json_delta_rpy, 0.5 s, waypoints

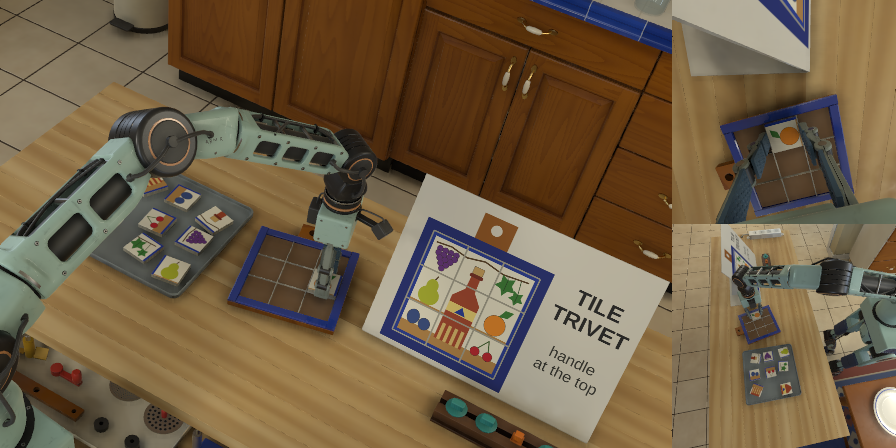R 668 -144 40, -1 -1 -100, -95 -31 1, 52. Base. Camera -316 -600 1223, 65 30 -70, 54 -83 14

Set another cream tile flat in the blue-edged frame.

{"arm": {"position": {"x": 0.3, "y": 1.0, "z": 10.9}, "rotation": {"roll": 0.0, "pitch": -0.1, "yaw": 0.0}, "grip": 0.48}, "base": {"forward": -0.1, "left": -0.3, "turn_left": 0.0}}
